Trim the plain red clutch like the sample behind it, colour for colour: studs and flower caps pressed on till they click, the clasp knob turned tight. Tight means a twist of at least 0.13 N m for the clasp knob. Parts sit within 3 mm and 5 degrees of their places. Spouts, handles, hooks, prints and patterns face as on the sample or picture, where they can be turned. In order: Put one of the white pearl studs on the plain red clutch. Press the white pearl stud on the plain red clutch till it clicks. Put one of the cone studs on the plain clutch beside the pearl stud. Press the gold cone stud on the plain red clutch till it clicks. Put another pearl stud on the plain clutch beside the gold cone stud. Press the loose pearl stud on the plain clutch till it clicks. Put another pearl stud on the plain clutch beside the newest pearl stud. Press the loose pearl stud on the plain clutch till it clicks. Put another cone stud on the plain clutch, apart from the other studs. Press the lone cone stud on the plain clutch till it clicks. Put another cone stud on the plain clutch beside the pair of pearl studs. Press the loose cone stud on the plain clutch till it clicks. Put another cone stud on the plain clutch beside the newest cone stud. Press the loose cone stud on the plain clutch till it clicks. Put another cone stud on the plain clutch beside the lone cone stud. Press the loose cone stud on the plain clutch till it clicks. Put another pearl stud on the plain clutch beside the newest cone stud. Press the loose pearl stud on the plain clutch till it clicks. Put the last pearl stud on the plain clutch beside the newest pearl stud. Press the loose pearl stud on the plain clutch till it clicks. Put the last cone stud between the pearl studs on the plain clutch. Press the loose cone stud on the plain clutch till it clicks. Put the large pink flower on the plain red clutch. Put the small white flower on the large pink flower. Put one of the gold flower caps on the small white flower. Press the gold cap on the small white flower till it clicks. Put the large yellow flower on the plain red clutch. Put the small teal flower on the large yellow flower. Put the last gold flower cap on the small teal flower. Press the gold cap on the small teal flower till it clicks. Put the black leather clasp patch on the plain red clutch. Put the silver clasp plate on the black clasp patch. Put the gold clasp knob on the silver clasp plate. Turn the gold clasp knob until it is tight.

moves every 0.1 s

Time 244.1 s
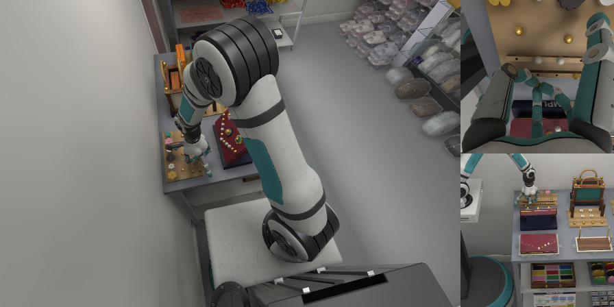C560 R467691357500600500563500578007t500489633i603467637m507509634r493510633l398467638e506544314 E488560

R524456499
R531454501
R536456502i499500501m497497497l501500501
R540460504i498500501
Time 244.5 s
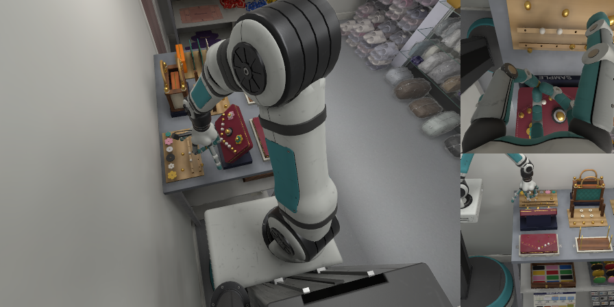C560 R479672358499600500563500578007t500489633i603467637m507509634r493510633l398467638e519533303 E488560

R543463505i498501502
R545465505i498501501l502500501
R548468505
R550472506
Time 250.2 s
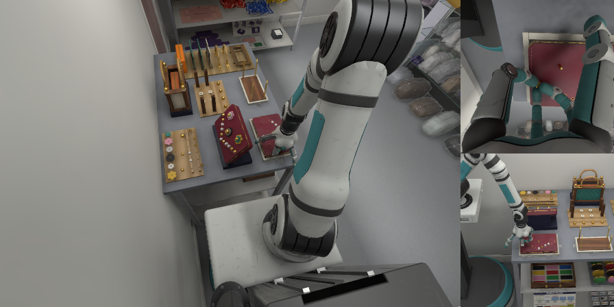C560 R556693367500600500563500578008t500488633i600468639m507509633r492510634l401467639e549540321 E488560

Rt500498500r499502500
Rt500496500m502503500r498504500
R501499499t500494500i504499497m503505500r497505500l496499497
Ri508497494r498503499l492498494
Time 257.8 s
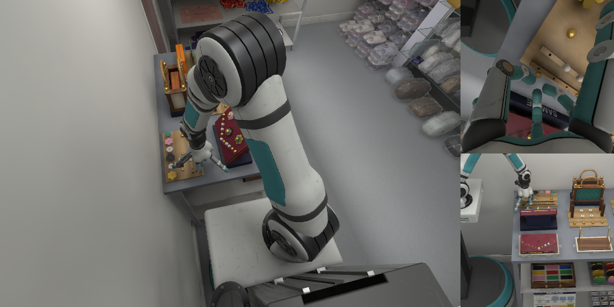C560 R471694351500600500508500600018t500483633i613464629m510514633r490513633l389464631e506543313 E488560

hold
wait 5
R502499500
hold
hold
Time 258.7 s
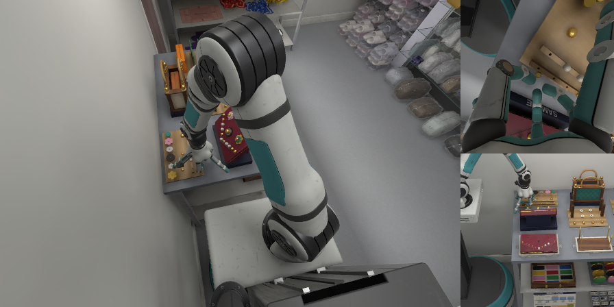C560 R472694352500600500508500600018t500483633i613464629m510514633r490513633l389464631e506543313 E488560

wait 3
R501499499
hold
hold
R501504499
R501509499
R501511499
R501510500
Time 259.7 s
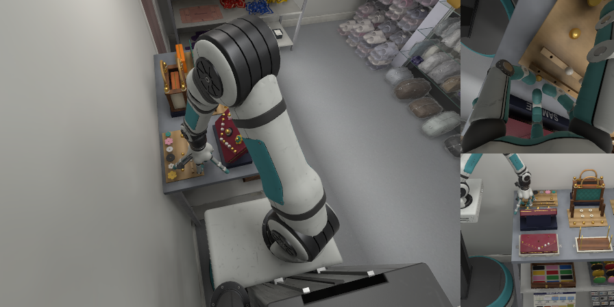C560 R472697351500600500508500600018t500483633i613464629m510514633r490513633l389464631e504545315 E488560

R502507499
R502504499
R501502499
hold
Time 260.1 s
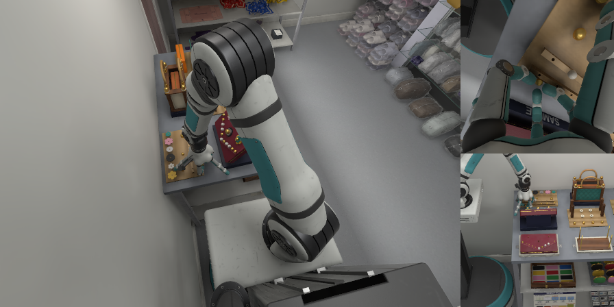C560 R472700351500600500508500600018t500483633i613464629m510514633r490513633l389464631e503547316 E488560

hold
Rt500502500m499498500r502498500
Rt500506500m497496500r504496500
Rm497496500
Rt500501499m499499499r501499499
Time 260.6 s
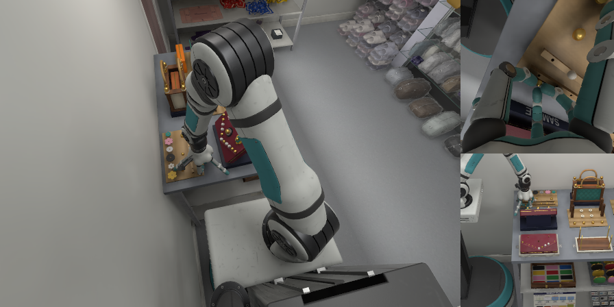C560 R472700351500600500508500600010t500488633i613464629m508511633r493511633l389464631e503547316 E488560

Rt500502498i497501503m498498498r502497498l501500500
Rt500503498i494502505m498497498l503501502
Ri494502505l503501503
Rt500502499i494502505l501501501
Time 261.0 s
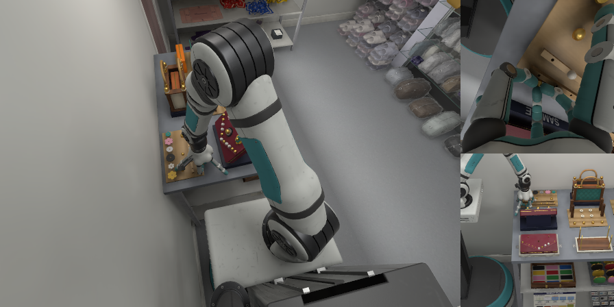C560 R472700351500600500508500600008t500488632i608465633m508511633r494508632l394465635e503547316 E488560

Ri494502504
hold
Ri497501502
hold
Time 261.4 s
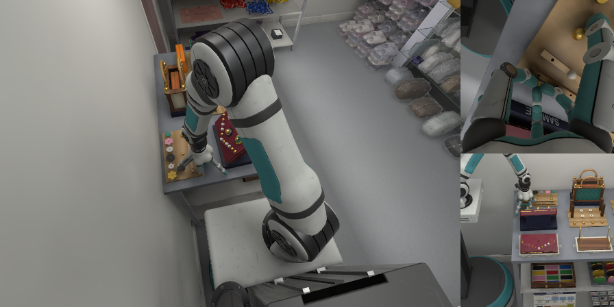C560 R472700351500600500508500600008t500488632i602467637m508511633r494508632l395466636e503547316 E488560

R501497499
R501495499
R501493500
R502491500
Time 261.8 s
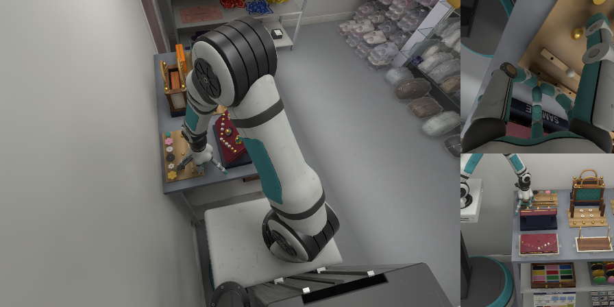C560 R472698352500600500508500600008t500488632i602467638m508511633r494508632l395466636e504546315 E488560

R502482500
R504471499
R509459500
R516452500
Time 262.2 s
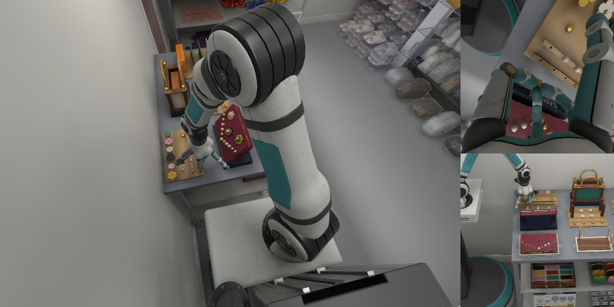C560 R474684352500600500508500600008t500488632i602467638m508511633r494508632l395466637e510539309 E488560

R524450501500497500500
R531453502500494500500
R537458504500491500500
R543463505500490499500
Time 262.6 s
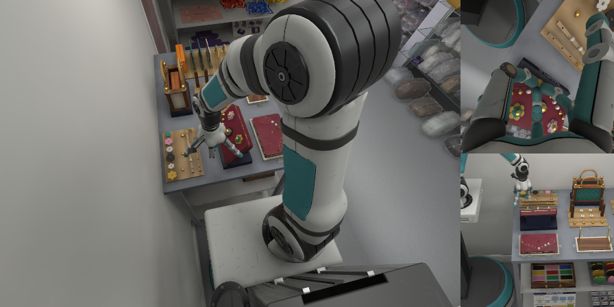C560 R488665353499600500498500600007t500488632i602467638m508511633r494508632l395466637e525529296 E488560

R548469507500489499500
R551475508500489499500i499500501m497497497l499499499
R554483509500489499500
R555490511500490499500i498500501
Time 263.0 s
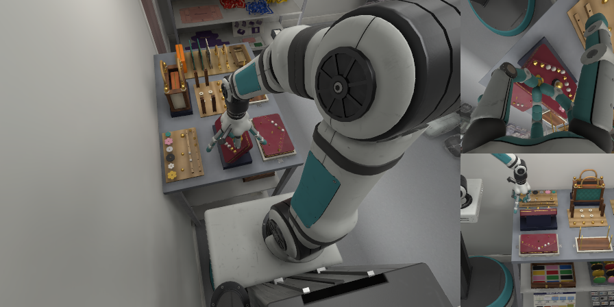C560 R509656357499600500482500598007t500488632i601467638m507511633r494508632l396466637e536526286 E488560

R556497513500490499500l499500499
R556503515500489499500
R555510516500489499500
R554515517500489499500
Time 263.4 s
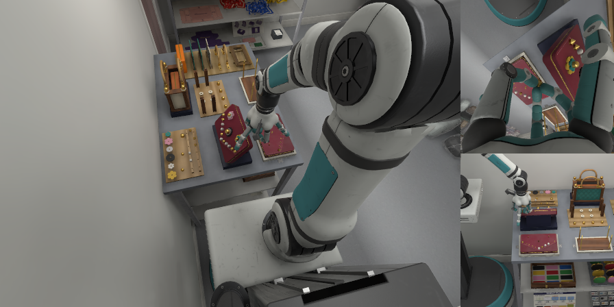C560 R532658363499600500467500594007t500488632i600467639m507511633r494508632l398467638e539526288 E488560

R552521517500489499500
R549527516500490499500
R544533515501493499500
R539538514501496499500
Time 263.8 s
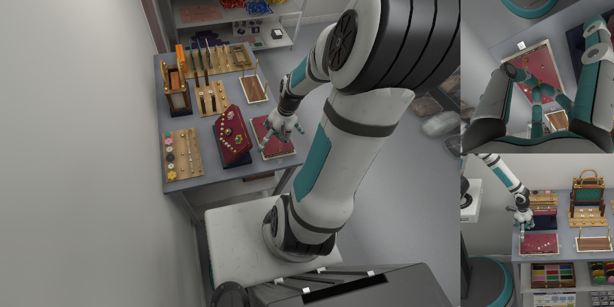C560 R551670370499600500456500590007t500488632i600467639m507511633r494508632l398467639e544530301 E488560

R530540511
R520538507
R510528503
R504517500
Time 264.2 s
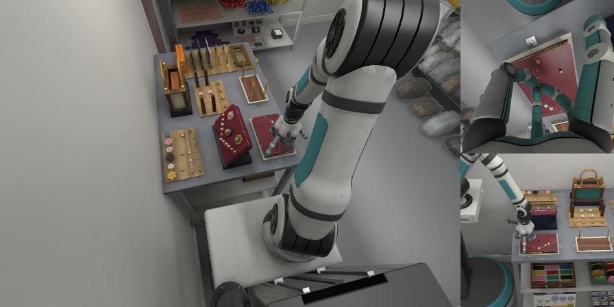C560 R558684373500600500455500589007t500488632i600467639m507511633r494508632l398467639e549536315 E488560

R501508500
R500504499500500500500
hold
hold
hold
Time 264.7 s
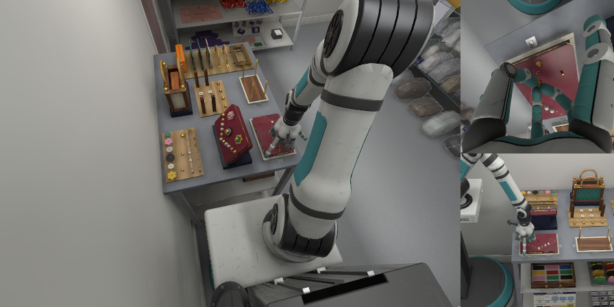C560 R558685373500600500455500589007t500488632i600467639m507511633r494508632l398467639e549538317 E488560

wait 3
R500499499
Rt500501500m497496497
hold
hold
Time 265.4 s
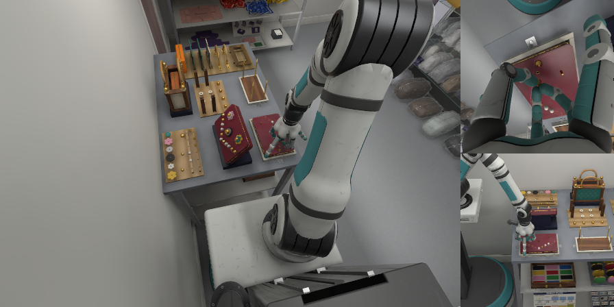C560 R558685373500600500455500589007t500488633i600467639m507510632r493508632l398467639e549538317 E488560

Rt500502499m499498499
Ri501500500
Rl496498496
hold
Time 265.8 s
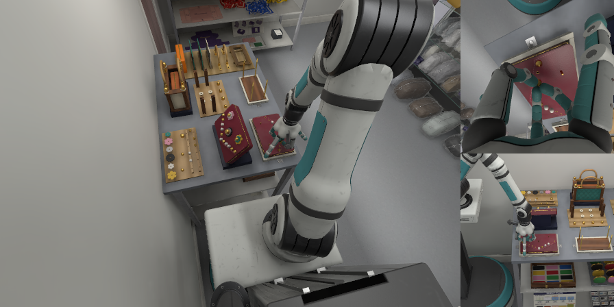C560 R558685373500600500455500589007t500488633i601467639m507510633r493508632l398467639e549538317 E488560

hold
R501505499
R501510499
R500511499
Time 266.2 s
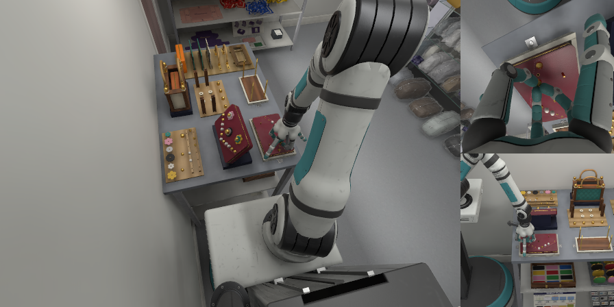C560 R558688373500600500455500589007t500488633i601467639m507510633r493508632l398467639e549539319 E488560

R500509499
R500506499
R501504498
hold
